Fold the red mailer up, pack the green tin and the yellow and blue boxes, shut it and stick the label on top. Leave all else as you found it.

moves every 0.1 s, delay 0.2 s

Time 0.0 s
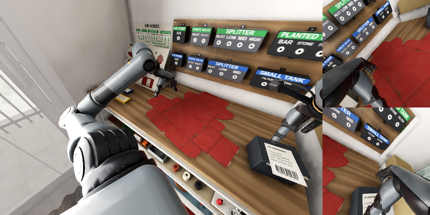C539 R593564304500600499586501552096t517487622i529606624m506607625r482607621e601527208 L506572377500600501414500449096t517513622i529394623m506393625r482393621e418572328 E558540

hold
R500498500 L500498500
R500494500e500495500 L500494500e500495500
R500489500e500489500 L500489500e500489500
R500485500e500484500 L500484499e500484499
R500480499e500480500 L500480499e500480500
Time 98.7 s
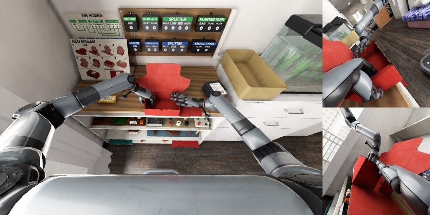C554 R530651362439579510428441537028t561602574i533641599m506653601r478645596e595599271 L476644366504600500400504503029t516475623i525432624m506427624r486432621e401575300 E500555

Rt504498500
Rt505498500r501497504 Lt500501500
Rt504498500r501497504 Lt500497500i500502500m500501500
Rt505498500 L498502502t501485496i499508498m500504499r500503499
Rr501495505 L497502502t502484496i499509498m500505499
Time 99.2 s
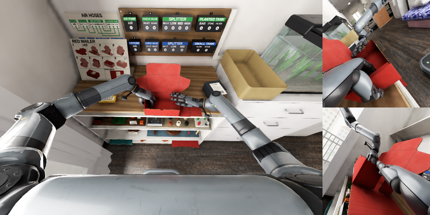C554 R530651362439579510428440536027t558603574i533641599m506653601r478646595e595599271 L475645366503600500400503503030t517475623i526431624m506428624r486432621e401575300 E500555

Rt504499500r501495506 L498501502500500499500t501485496i499509498r500503499
Rt504498500r501496504 L499500501500500498500m500503500r500503499
L498501501500499497500t501487497i499509498m500503500
Rr501497503 L497501501500500496500t502486496i499510497m500504499r500504499
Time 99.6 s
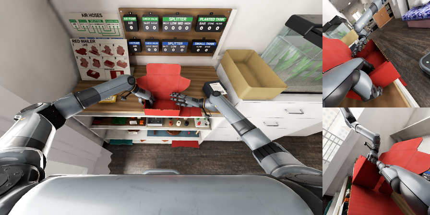C554 R530651362440579510428441536027t559603574i533641599m506653601r478644597e595599271 L474646366504600500400504503019t517469622i525434624m506432623r486433621e401575299 E500555

Rt502499500i500502498 L497500502499500495500t502485495i499511497m500504499
L497500502499500495500t502485495i499512497m500505499
Ri500503497 L497500501500500494500t502485495i499512497r500504499
Rt503499500i500502497 L498499501500500494500t502485495i499512496m500504499
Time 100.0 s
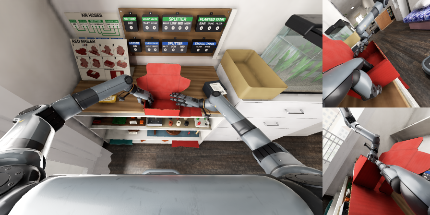C554 R530652362440579510428441536028t560602574i533641599m506653601r478644597e595599271 L473645366511599500401511502012t517465621i525437623m506435623r486435620e400577298 E500555

Ri500502497 L499500501t502485495i499512496m500504499r500503499
Rt504498500i500502498 L500500501500500499500t502484494i499512496m500503499r500501500
Ri500501498 Lt502483493m500504499
Ri500502498 Lt502482493i499514495
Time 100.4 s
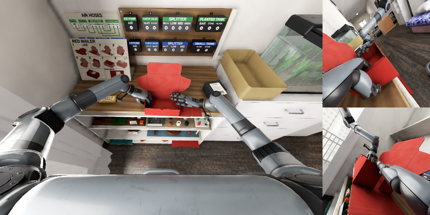C554 R531652362440579510428441536027t557604574i533642598m506653601r478644597e595599271 L472645366517599500401517502005t517461621i525441623m506439623r486437620e399578296 E500555

Rt504499501i500500499r501498503 Lt502481492i499515494m500505498r500502500
Rt505498501i500499500r501498503 Lt503479492i499516494m500506499
Ri500499501r501498503 Lt503479491m500506498r500503499
Rt505498500r501497504 Lt503477490i499517493m500507498r500504499
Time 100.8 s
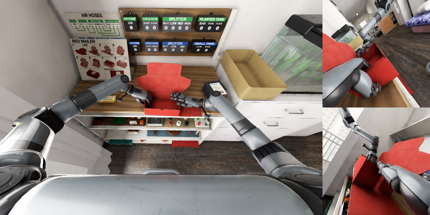C554 R530651362440579510428441536028t557604574i533643596m506653601r478645596e595599271 L472645366517599500401517502004t517461621i525441624m506439623r486437620e399578296 E500555

Rt506498500 Lt503476489i498519492m500508497
Rr501497504 L501500501t504475489
Rr501497504 Lt504474488i498519492r500504499
Rr501497504 Lt504472486i498519491m500508496
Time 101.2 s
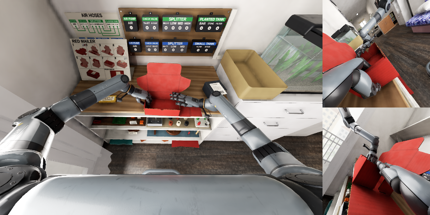C554 R530651362440579510428440536028t558603574i533643597m506653601r478646595e595599271 L472645366517599500401517502004t516461622i525442624m506440623r486438620e399578297 E500555

Rt505498500
L501501501
Rr501495506 L502501501500500502500t503478491i499515494m500507497
Rr501495506 L503502501500500507500t502483493i499512495m500505497r500503499
Rr501495505 L504502501500500510500t502486495i499510496m500504498e502489508
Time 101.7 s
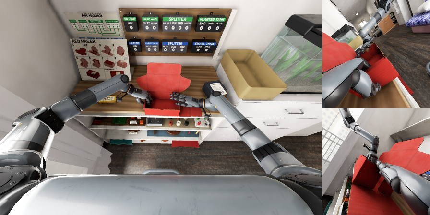C554 R530651362440579510428440536028t559603574i533642597m506653601r478647594e595599271 L472645366516599500401516502003t516461622i525442624m506440623r486438620e399577297 E500555

Rr501496504 L504502501500500511500t502488496m500503499r500502499
Rt504498500r501495504 L503502501500500509500t502489496i499509497r500501500
Lt501490497i500507498m500502500
Rr501496504 Lt501490497
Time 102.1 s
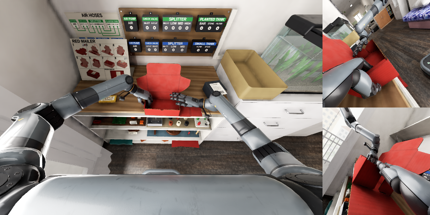C554 R530651362440579510428441536028t558603574i533642597m506653601r478643598e595599271 L473646366502600500400502502005t517463623i524443624m506441623r486440620e401574300 E500555

Rt505498501r501497503 Lt501490497i500506498m500501499
Rt504498501 Li500505498
R502502496498501496500t505498501r501498503 Lt501490497
R504490493496503489500 Lt501491497m500501500
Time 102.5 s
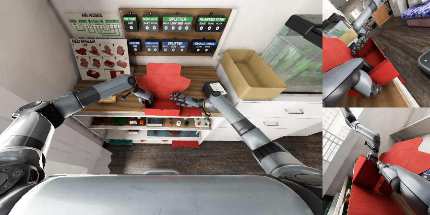C554 R531652362440579509428441537028t558603574i533642597m506653601r479640600e595599271 L473646366500600500400500502005t516464623i524443624m506441623r486440620e401573300 E500555

R504479490495505485500t504498500r501499502
R501473487495506485500r500503498
R497474484494506486500t499501499r500505495
R493477482494505486500
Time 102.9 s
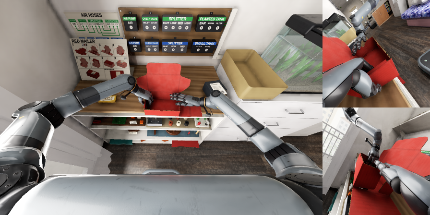C554 R532646358454589507422456544030t563601575i533642597m506653601r479639602e607589267 L473646366500600500400500502005t517463623i524442624m506440623r486440620e401573300 E500555

R491479481494505486500t498501500
R489480480494506486500t496501500
R487480480494506485500t497501500
R487480481494506485500
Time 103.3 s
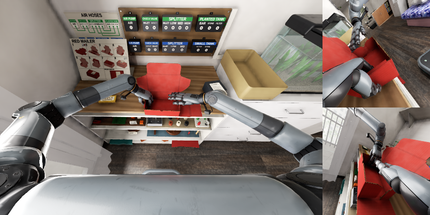C554 R530636350475597501419478554029t561602574i533642597m506653601r478644597e614577268 L473646366500600500400500502005t516463623i524442624m506440623r486440620e401573300 E500555

R487480482495506485500
R485480482494506485500
R484480482494506485500 Lt501492498i500504499
R484480482494506485500
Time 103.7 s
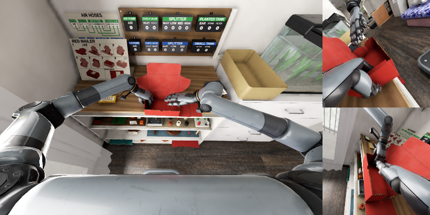C554 R525627341497600494422502562028t558603574i533642597m506653601r478644597e613575273 L473646366500600500400500502005t516463623i524442624m506440623r486440620e401573300 E500555

R488484486496504489500
R494492493498502495500 Lt501491498i500505499m500502499
hold
hold
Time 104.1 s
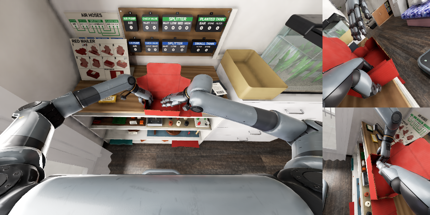C554 R519619335515598486429520567028t558603574i533642597m506653601r478644597e609575281 L473646366500600500400500502006t516463623i525442624m506440623r486439620e401573300 E500555

R500501501
Rt500500501i500499501m500498502
Rt500495507i499493508m500480516r501491509
Rt496488513i498483515m500424522r505446524
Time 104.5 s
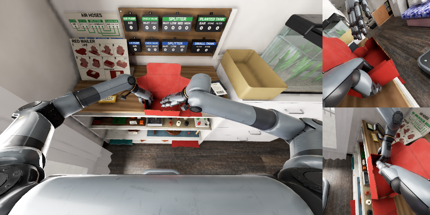C554 R519619334515598486429521567028t558603574i533642597m506653602r478644597e608575282 L473646366500600500400500502005t516463623i524442624m506440623r486439620e401573300 E500555

Rt488482517i497478517m500394485r509403500
Rt479480514i497478515m500414449r507409457
Rt483484510i498485509m500462447r503449443
Rt489494501i499490505
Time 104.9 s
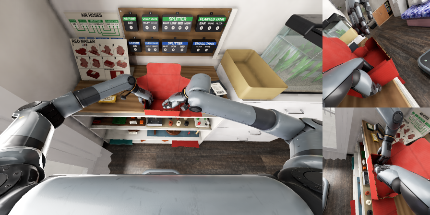C554 R519620334515598486429521567000t551589589i531623613m506557610r486565614e608575282 L473646366500600500400500502005t516463623i524442624m506440623r486439620e401573300 E500555

Rt497496501m500499493
Rt498499500m500501494r500500494
R491501501500503500500t499498501
R474502503501510500500r500501497
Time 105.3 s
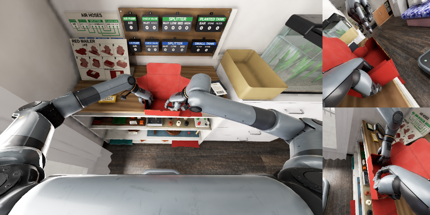C554 R519619334515598486429521567000t536578594i530610620m506539569r487537563e608575282 L473646366500600500400500502005t516463623i524442624m506440623r486439620e401573300 E500555

R461503506501515501500 Lt501490497i500506498m500504499
R457503506502516501500 L500502500
R457503506502516501500
R458503506502516501500
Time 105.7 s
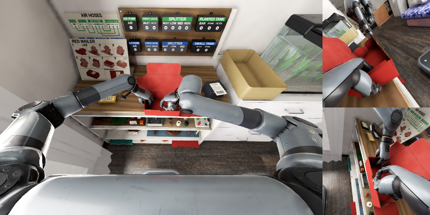C554 R507620336512598484441520578000t535577595i530610620m506540565r487538560e596583290 L473646366500600500400500502005t516463623i524442624m506441623r486439620e401573300 E500555

R457503506502515501500
R457503507502515501500e457508518
R467502506502512501500e467504512
R484501502501506501500e485502504
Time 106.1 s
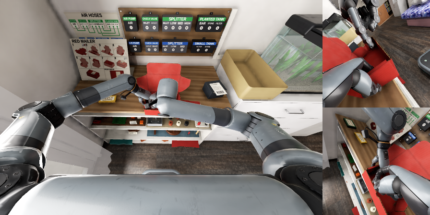C554 R488622339507598484461517590000t535577595i530610620m506540565r487538560e577588299 L473645366500600500400500502005t516463623i524442624m506441623r486439620e401573300 E500555

hold
R502500500
hold
hold
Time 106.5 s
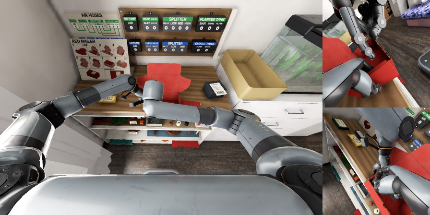C554 R481622340505599485469516594000t535577595i530610620m506540565r487538560e573589300 L473646366500600500400500502005t516463623i524443624m506441623r486439620e401573300 E500555

hold
hold
hold
R499509502
R498518503
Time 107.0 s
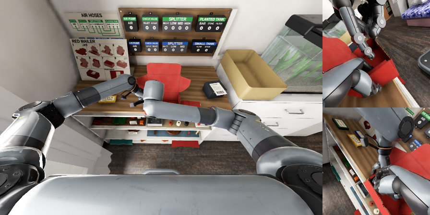C554 R482622340505599485469516594000t535577595i530610620m506540565r487538560e573589300 L473646366500600500400500502005t516463623i524443624m506441623r486439620e401573300 E500555

R499518501
R501513499
R502510498
R502511497
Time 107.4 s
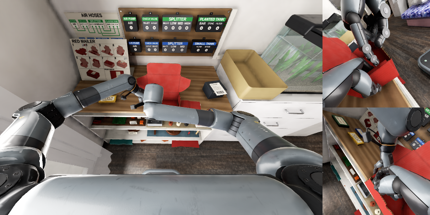C554 R481629341505599485469516594000t535577595i530610620m506540565r487538560e573591299 L473646366500600500400500502005t516463623i524443624m506441623r486439620e401573300 E500555

R503514497
R503515497
R503515498
hold
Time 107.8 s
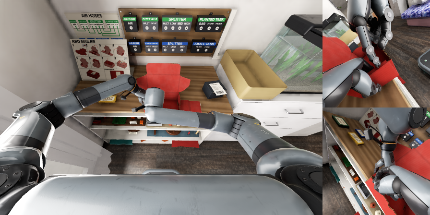C554 R481630340503599489468511594000t535577595i530614619m506540565r487538560e575592298 L473646366500600500400500502005t516463623i524442624m506441624r486439620e401574301 E500555

hold
Ri499494503
hold
Ri499493503
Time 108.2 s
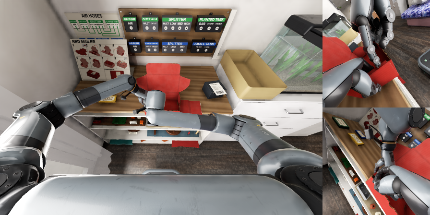C554 R481630340502599490468510594000t535577595i530615618m506540565r487538560e575592297 L473646366500600500400500502005t516463623i524442624m506441624r486439620e401574301 E500555

R502510500i499491504
R502497502
R501484504i499490504
R498486504i499491503
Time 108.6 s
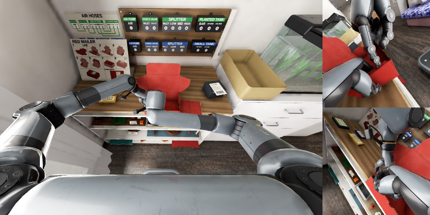C554 R482630340502599489468511594000t535577595i530614619m506540565r487538560e575592297 L473646366500600500400500502005t516463623i524442624m506441624r486439620e401574301 E500555

R497496503i500501499
R500506502i501505498
R501509500
R501510498
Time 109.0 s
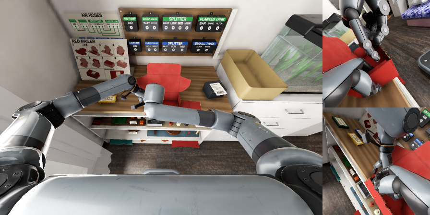C554 R481627341505599485469516594000t535577595i529605622m506540565r487538560e573591299 L473646366500600500400500502005t516463623i524442624m506441624r486439620e401573300 E500555

R501510498
R502512497
R503514497e504501498 Lt503490497
R503516497
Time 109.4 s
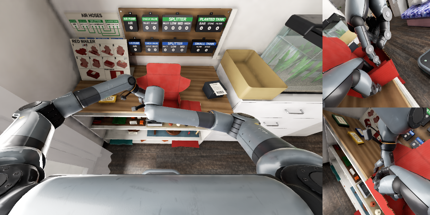C554 R481629340504599487468514594000t535577595i530611620m506540565r487538560e574592298 L473646366500600500400500502005t516463623i524442624m506441624r486439620e401573300 E500555

R503518498
R503518498i500496502
Ri499494502
hold
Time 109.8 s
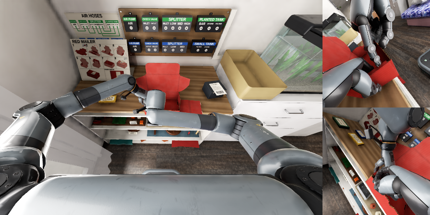C554 R482631340502599490468510594000t535577595i530615619m506540565r487538560e576592297 L473646367500600501400500502005t516463623i524442624m506441624r486439620e401574301 E500555

Ri499491503
Ri499492503
hold
R503512501493500496500 Lt502492498i500504499m500503499
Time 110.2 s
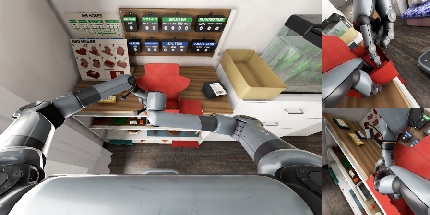C554 R482631340501600491468509594000t535577595i530615618m506540565r487538560e576592297 L473646367500600500400500502005t516463623i524442624m506441624r486439620e401574301 E500555

R507501501494495496500i499491504 Lt501497499i500502499m500501499
R511490501494490496500 Lt500501500i500499500m500499500r500499500
R514484497496488497500i499490504 Lt500502500i500499500r500498500
R519483493498489498500 Lt500502500i500498500m500498500r500497500
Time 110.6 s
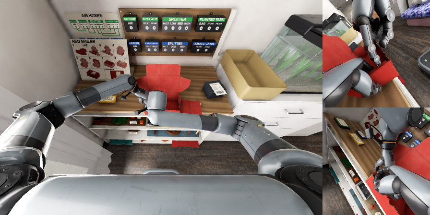C554 R484630339504599489463512592000t535577595i530612620m506540565r487538560e579590296 L473646366500600500400500502006t516464624i524442624m506441624r486439620e401573300 E500555

R530488485499488499500i500502499 Lt500502500i500497500m500497500r500497500
R540494480499487500500i500505499 L500497500500499501500t500506500i501494500m500494500r499494500
R544498478500487500500 L501487500500493503500t500511500i501489500m500489501r499490500
R545500478501489500500i500502499e547479467 L502473500499488505500i501491500m500492501r499492501
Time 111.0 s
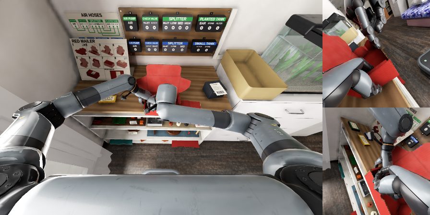C554 R495624334508599488447514584000t535577595i529607622m506540565r487538560e593586291 L473646366500600500400500502012t516467624i525439625m506438624r486436620e401573300 E500555

R544505481501493501500 L501460500499485507500r500497501
R542511485503497502500 L501454499499485507500
R542517489504502504500 L503459492499486506500r500501500
R543521492505505504500 L505468487499488505500
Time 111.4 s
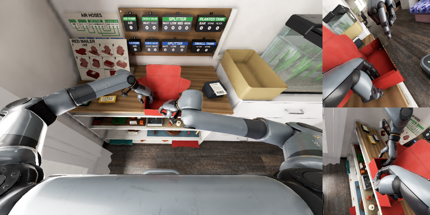C554 R514625326507599492436511576000t535577595i529610621m506540565r487538560e612577273 L473633366492600498402492484031t516477624i526429625m506429625r485428621e396565300 E500555

R544523492506506504500 L503482490
R543524492506507505500 L501495497500498501500t501500500
R543524493506507505500
R543523494507506504500
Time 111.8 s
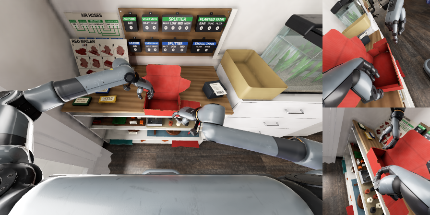C554 R533634322501600500441500581000t535577595i530610620m506540565r487538560e622567252 L474621362486599496405486471032t516477624i526429625m506429625r485429621e393560299 E500555

R543524493507506504500 L500500500
R540523493506506504500
R526515495503504503500
hold
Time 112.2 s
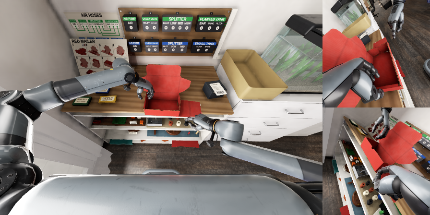C554 R551644318494599510449489585000t535577595i530610620m506540565r487538560e624561234 L474621362486599496406486470032t517477624i526429625m506429625r485429621e393560298 E500555

hold
hold
R500500500
hold
